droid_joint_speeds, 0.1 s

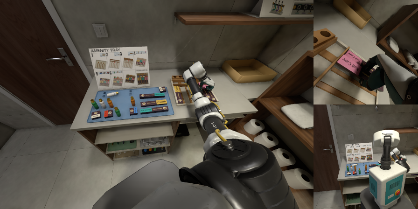R joints 38 41 56 -9 -100 88, 402 -686 55, -5 -7 -100, -45 -89 8, 31, tips 15 25 125, 22 71 127, 4 70 128, -10 40 66, -21 39 60. Torso joints 332. Base. Head -32 47. Camera 82 -48 579, 55 -36 -76, -52 -85 2

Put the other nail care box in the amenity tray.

[-0.07, -0.02, -0.04, 0.02, 0.08, 0.06, 0.84, 0.000, 0.000, 0.000, 0.000, 0.000, 0.000, 0.000, 0.000, 0.000, 0.000, 0.000, 0.000, 0.000, 0.000, 0.000, 0.000, 0.000, 0.000, 0.00, 0.00, 0.00]
